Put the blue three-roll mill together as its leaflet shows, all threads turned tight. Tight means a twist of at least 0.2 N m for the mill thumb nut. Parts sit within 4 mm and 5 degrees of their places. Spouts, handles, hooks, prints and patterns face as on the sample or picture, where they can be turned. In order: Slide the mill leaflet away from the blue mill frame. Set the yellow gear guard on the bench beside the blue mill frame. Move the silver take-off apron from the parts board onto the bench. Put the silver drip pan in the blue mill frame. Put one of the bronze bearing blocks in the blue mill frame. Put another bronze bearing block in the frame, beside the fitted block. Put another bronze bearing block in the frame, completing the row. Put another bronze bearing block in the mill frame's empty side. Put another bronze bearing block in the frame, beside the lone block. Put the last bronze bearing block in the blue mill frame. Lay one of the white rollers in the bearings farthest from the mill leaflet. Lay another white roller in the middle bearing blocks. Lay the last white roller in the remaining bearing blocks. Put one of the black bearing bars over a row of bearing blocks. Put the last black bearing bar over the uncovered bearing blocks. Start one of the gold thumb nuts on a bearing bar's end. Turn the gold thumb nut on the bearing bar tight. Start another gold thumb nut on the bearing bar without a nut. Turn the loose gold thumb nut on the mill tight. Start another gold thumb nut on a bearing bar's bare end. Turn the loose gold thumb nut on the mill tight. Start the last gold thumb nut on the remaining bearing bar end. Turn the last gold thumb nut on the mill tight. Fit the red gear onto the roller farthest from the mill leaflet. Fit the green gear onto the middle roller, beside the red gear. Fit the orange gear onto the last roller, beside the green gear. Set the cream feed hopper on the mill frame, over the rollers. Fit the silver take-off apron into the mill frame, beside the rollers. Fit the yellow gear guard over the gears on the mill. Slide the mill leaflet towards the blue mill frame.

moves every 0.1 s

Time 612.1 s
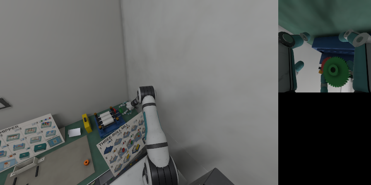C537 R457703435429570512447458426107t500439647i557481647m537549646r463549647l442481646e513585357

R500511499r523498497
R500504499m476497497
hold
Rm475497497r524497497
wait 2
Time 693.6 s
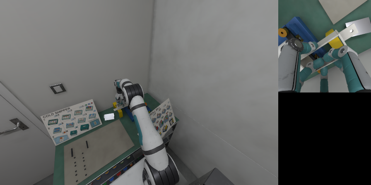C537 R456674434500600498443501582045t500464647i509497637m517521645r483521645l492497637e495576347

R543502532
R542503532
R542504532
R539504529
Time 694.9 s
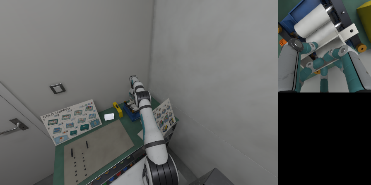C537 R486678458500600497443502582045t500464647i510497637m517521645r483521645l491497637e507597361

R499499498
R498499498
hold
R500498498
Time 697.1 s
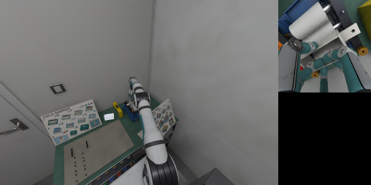C537 R484682458501600498442502582044t500463647i507497636m517521644r482521645l493498635e506599362

R499500497r501479491
R499495498
R500490498
R500488498
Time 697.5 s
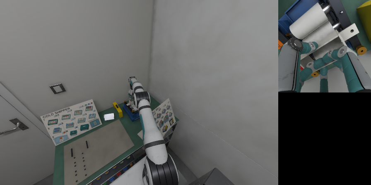C537 R484680458501600498442502582044t500463647i507497636m517521645r483521645l493498635e506598361

R501490498
hold
R501498499
hold
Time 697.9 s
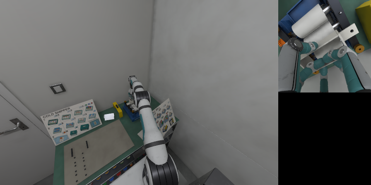C537 R484678458501600498442502582044t500463647i507497636m517521645r483521645l493498635e506597361

hold
hold
hold
R500500499499500500500
R500502499
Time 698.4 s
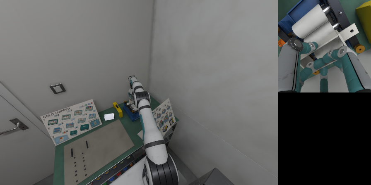C537 R484678458501600497443503582044t500463647i507497636m517521645r483521645l493498635e506598361

R500505499499500499500
R499506499
R499507499499501499500
R500506499
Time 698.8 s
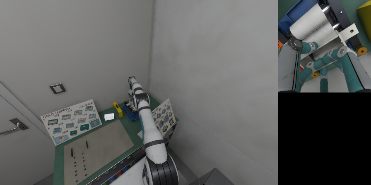C537 R484681458503600496443505582044t500463647i507497636m517521645r483521645l493498635e505602362

R500506498
R500504498
R500502498
hold
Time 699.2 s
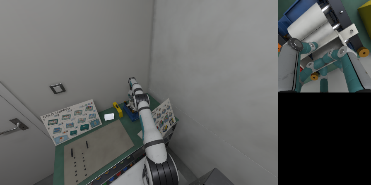C537 R484683458503600496443505582044t500463647i507497636m517521645r483521645l493498635e505603362

hold
R500500499t500516494m498491497r503491496
Rt500499500m500499500r500499500l501500500
R501500498i501500500m501500500r499500500l499500500
Rm501500500r499500500
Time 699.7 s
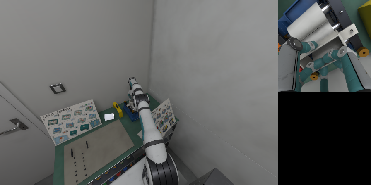C537 R484683458503600496443505582047t500461647i507497636m517522645r483522645l493498636e505604362

Rt500500499i502499500m501501500r499501500l498499500
Rm502501500r498501500
Rt500496500i506498502m504504500r496504500l494498502
Rt500494500i517494507m507509501r493509501l483494507
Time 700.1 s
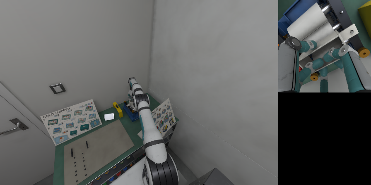C537 R484684458503600496443505582051t500460646i510497636m518524645r481523645l490497636e505603362

Rt500495500i523493509m506509501r495509501l477493509
Rt500499500i521493508m503506501l479493508
Rt500502500i515496505l485495505
Rt500503500i508497502
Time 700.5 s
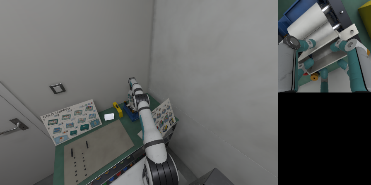C537 R484683458503600496443505582066t500457647i533489645m523532646r476532646l467489645e505603362

R500498499t500497500i512497502m503504501r497505501l489496502
R500495498t500493500i515495501m505507500r495507500l485495501
R498491496t500490500i520494500m507509500r494509500l480494500
R493485492t500489500i524493500m507510500r493510500l477493500
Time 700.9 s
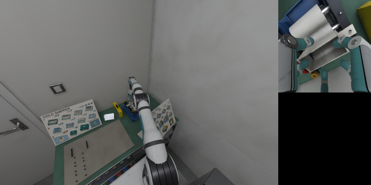C537 R483681457503600496443505582082t500449647i542485645m528539647r471539646l453484646e505602362

R483483486500502500500t500489500i527493499m507510500r493510500l477493498
R471483478499504500500t500489500i531492498m507510500r493510500l482495499
R464485472499505500500t500489500i512497500m507510500r493510500l493498500
R460489469499506499500t500488500i503499501m507510500r493510500l497499501
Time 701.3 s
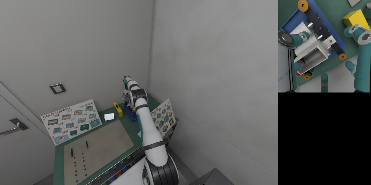C537 R470674447503600495449506586111t500436647i570478645m537551647r463551647l434479646e501590357

R458493468498506499500t500491500m506508500r494508500l499499501
R457496467498506500500t500495500
R458498467499506500500
R458499467499506500500
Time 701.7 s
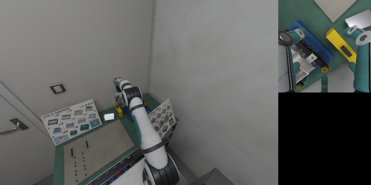C537 R451673433503600492457508590125t500429647i568478646m541557647r458557647l432478646e492582350

R459501468498506500500
R460504470498506500500
R463512472498506500500
R468523475498505500500
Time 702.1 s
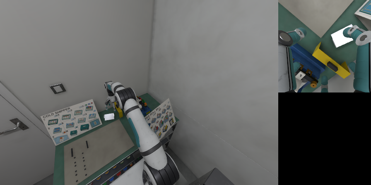C537 R434678420503599489466511593125t500429647i568478646m541557647r458557647l432478646e484581345

R473533478498505500500
R475539481499506500500
R477540482499506500500
R480537484499505500500
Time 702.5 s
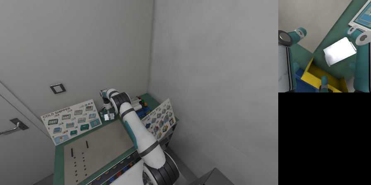C537 R422695411503599487474513596126t500429647i568478646m541557647r458557647l433478646e477589345

R484529487499504500500
R490519491500503500500
R496510495
R500503498
